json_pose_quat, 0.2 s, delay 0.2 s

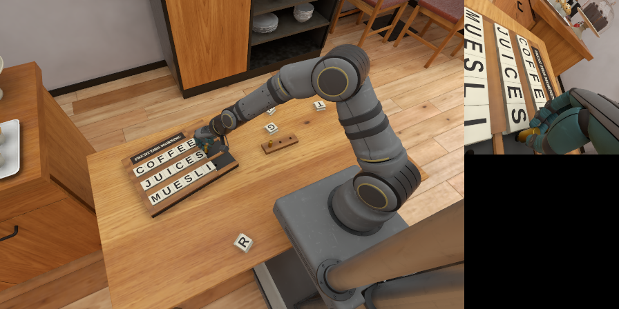R 475 285 62, 3 -3 -100, 67 74 0, 7, tips 12 27 105, 20 47 105, 5 48 105. Base. Camera -30 415 794, 50 -23 -84, -42 -91 0
{"arm": {"position": [0.475, 0.285, 0.062], "rotation": [0.022, 0.359, 0.933, -0.009], "gripper": 0.007, "thumb": [0.012, 0.027, 0.105], "index": [0.020, 0.047, 0.105], "middle": [0.005, 0.048, 0.105]}, "base": [0.000, 0.000, 0.000]}

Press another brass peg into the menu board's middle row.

{"arm": {"position": [0.474, 0.286, 0.054], "gripper": 0.000, "thumb": [0.011, 0.038, 0.101], "index": [0.019, 0.044, 0.104], "middle": [0.005, 0.040, 0.102]}}
